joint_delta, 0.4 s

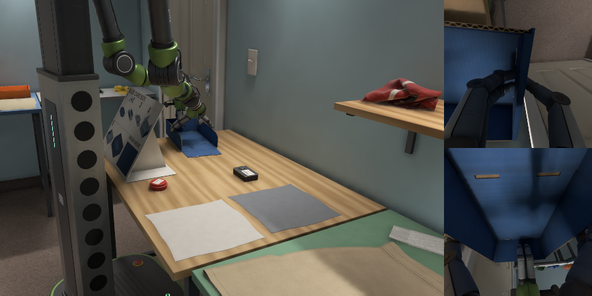R joints -45 11 64 -35 -37 -89, 474 171 58, 9 46 -88, -97 23 2, 126, tips 0 -101 129, 12 103 128, -12 96 133. L joints 4 6 71 -44 -66 -97, 506 326 41, 1 5 -100, 31 95 5, 4, tips 0 12 143, 12 -9 144, -12 -9 144. Torso joints 782. Base. Camera -481 -1243 537, 60 74 -32, 78 -62 3

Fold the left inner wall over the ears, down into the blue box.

R502465584520463464500t500500500i500500500m500504498 L494496508500493501497t500484492i500513494m500512495 B500500500
